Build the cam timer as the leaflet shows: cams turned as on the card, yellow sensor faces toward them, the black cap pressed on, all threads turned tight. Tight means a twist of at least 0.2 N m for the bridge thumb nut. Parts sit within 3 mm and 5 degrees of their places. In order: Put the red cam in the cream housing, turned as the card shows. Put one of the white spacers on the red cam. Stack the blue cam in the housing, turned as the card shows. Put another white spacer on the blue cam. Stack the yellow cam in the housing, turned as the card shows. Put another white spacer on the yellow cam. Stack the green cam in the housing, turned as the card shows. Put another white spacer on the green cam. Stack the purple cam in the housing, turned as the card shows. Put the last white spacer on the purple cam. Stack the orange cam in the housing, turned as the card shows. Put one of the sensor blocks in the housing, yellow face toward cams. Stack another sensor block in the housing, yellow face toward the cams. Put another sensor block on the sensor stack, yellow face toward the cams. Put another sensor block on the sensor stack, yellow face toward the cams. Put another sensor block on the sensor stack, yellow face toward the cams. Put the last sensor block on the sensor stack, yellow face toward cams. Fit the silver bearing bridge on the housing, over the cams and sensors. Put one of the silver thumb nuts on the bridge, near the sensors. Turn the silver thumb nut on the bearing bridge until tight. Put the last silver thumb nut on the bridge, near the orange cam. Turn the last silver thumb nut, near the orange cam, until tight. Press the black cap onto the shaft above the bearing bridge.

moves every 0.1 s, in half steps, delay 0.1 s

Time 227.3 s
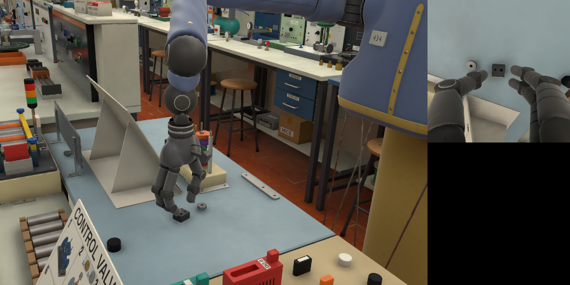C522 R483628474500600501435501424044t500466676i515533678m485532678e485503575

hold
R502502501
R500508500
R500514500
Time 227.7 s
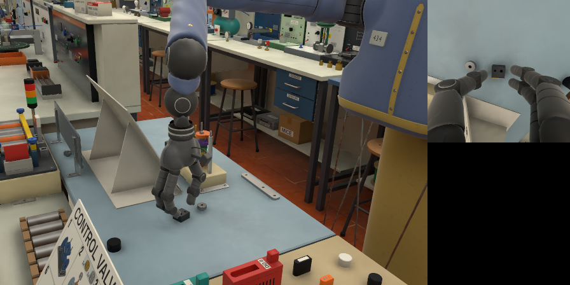C522 R483629474500600500436500423044t500466676i515533678m485532678e485504575

R503516499500498500500
R504516500
R502514501e501506496
R502510501e500506496
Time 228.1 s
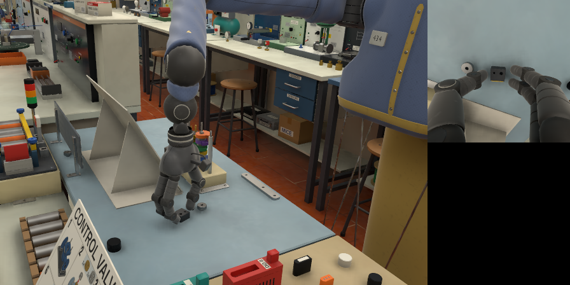C522 R483633474500600500436500423044t500466676i515533678m485532678e485507574

R503504499
R503500499
hold
hold
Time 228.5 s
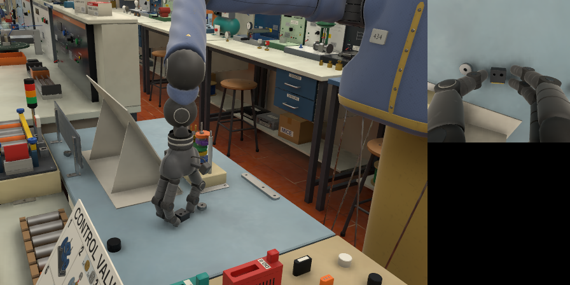C522 R483635474500600500436500423044t500466676i515533678m485532678e485507574

hold
Rt500505500i500495500m500496500
hold
Ri500495500
Rt500504500i500495500m500496500
